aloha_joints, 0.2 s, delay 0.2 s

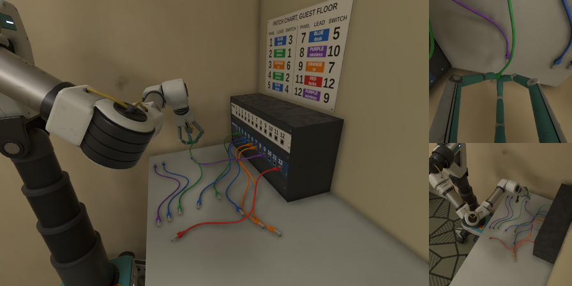R joints 52 21 -82 108 48 -62 -71, 501 173 908, 16 51 -85, -91 40 7, 7, tips 0 -20 199, 4 2 200, -4 1 200. Torso joints 482. Base. Camera 395 -685 1262, 22 89 -40, 96 -27 -6
[0.906, 0.373, -1.438, 1.878, 0.830, -1.083, -1.238, 0.04, 0.000, -0.020, 0.199, 0.004, 0.002, 0.200, -0.004, 0.001, 0.200, 0.482, 0.000, 0.000, 0.000]

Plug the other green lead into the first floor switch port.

[0.858, 0.290, -1.371, 1.790, 0.570, -1.135, -0.918, 0.06, 0.000, -0.012, 0.197, -0.009, -0.005, 0.193, 0.010, -0.005, 0.194, 0.482, 0.000, 0.000, 0.000]
